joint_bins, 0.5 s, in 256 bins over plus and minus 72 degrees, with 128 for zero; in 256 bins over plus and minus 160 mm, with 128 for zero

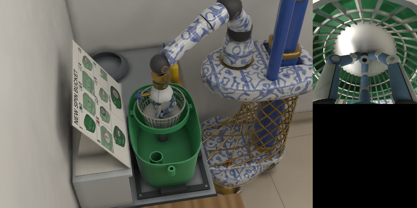R joints -63 37 -35 88 23 62 135, 459 319 170, 1 0 -100, -40 -92 0, 18, tips 0 -18 145, 15 8 144, -15 9 144. Torso joints 529. Base. Camera 592 1432 1386, -7 -69 -72, -99 14 -4

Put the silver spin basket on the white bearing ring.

129 130 129 131 129 124 127 7 128 128 128 128 128 128 128 127 128 128 128 128 128
